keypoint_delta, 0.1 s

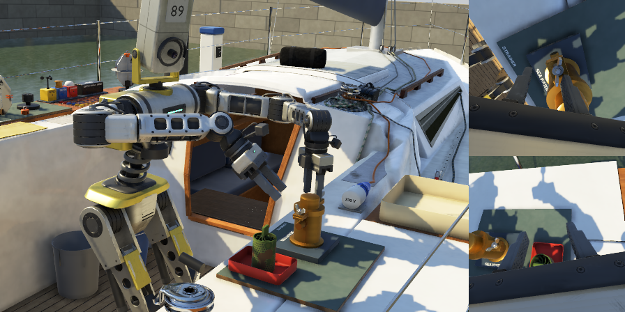R 125 446 1288, 72 67 -19, -26 -1 -97, 60. L 251 538 1559, 1 100 0, 44 0 -90, 46. Base. Camera 1485, 1 27 96, 100 -5 0

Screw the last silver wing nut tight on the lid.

R500500500 L518504493499500501499500501 B500500500
